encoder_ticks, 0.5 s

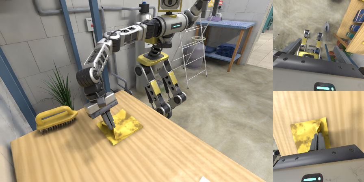R joints 78 84 -92 37 -60 71 -51, 353 -718 37, 34 9 -93, 0 -99 -10, 3. L joints 143 2 -101 74 -36 98 -110, 338 -50 372, 0 0 -100, 0 -100 0, 110. Torso joints 315. Camera 731 -903 459, -64 54 -54, 66 75 -3
2932,2999,1002,2475,1364,2860,1472,3,3680,2069,896,2887,1633,3161,799,110,315

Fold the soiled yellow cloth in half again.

2902,2981,1000,2409,1403,2862,1411,24,3679,2069,896,2887,1633,3161,799,110,315
